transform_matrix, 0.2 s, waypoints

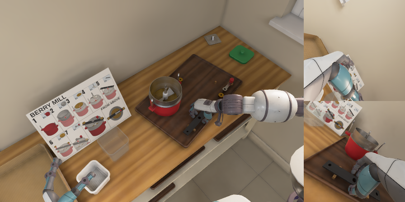R 621 -45 33, 4 2 -100, 87 50 4, 39, tips 22 28 153, 34 87 155, 9 87 155. L 419 559 344, 76 -65 8, -65 -75 12, 119, tips 21 13 152, 30 -130 154, 6 -130 154. Base. Camera 65 381 1146, 54 -17 -82, -32 -95 -2
right matrix: -0.500 0.865 0.042 0.621 0.866 0.500 0.017 -0.045 -0.007 0.045 -0.999 0.033; gripper: 0.039; thumb: 0.022 0.028 0.153; index: 0.034 0.087 0.155; middle: 0.009 0.087 0.155
left matrix: 0.019 -0.650 0.760 0.419 0.139 -0.751 -0.645 0.559 0.990 0.117 0.076 0.344; gripper: 0.119; thumb: 0.021 0.013 0.152; index: 0.030 -0.130 0.154; middle: 0.006 -0.130 0.154
base: 0.000 0.000 0.000

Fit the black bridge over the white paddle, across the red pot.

right matrix: -0.500 0.865 0.042 0.621 0.866 0.499 0.017 -0.045 -0.007 0.045 -0.999 0.034; gripper: 0.028; thumb: 0.022 0.033 0.153; index: 0.034 0.081 0.155; middle: 0.009 0.082 0.155
left matrix: 0.019 -0.650 0.760 0.419 0.139 -0.751 -0.646 0.559 0.990 0.118 0.076 0.344
